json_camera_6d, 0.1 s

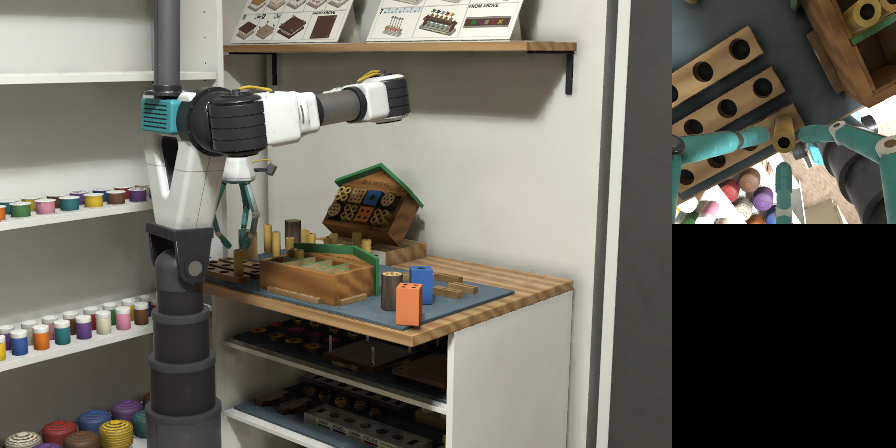R -227 44 2203, 0 98 17, -22 17 -96, 31, tips 0 -22 199, 19 11 199, -19 11 200. Base. Camera 1370, 0 -98 -18
{"arm": {"position": [-0.227, 0.044, 2.203], "rotation": [0.975, 0.039, -0.218, -0.221, 0.168, -0.961], "gripper": 0.031, "thumb": [0.000, -0.022, 0.199], "index": [0.019, 0.011, 0.199], "middle": [-0.019, 0.011, 0.200]}, "base": [0.000, 0.000, 0.000]}

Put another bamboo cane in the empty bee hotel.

{"arm": {"position": [-0.227, 0.058, 2.205], "rotation": [0.975, 0.038, -0.217, -0.221, 0.169, -0.961], "gripper": 0.027, "thumb": [0.000, -0.019, 0.200], "index": [0.016, 0.010, 0.199], "middle": [-0.015, 0.009, 0.200]}, "base": [0.000, 0.000, 0.000]}
